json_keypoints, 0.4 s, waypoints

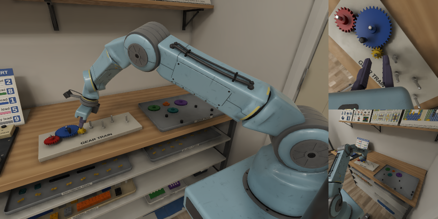R 647 421 78, 16 35 -92, 91 -41 0, 28. Camera -67 413 455, 78 -42 -45, -47 -88 1
{"arm": {"points": [627.9, 378.3, 188.5, 625.7, 430.7, 77.9, 669.2, 411.1, 78.1]}}

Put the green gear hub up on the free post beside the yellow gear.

{"arm": {"points": [652.0, 239.8, 205.4, 665.1, 290.9, 95.0, 701.2, 259.6, 95.2]}}
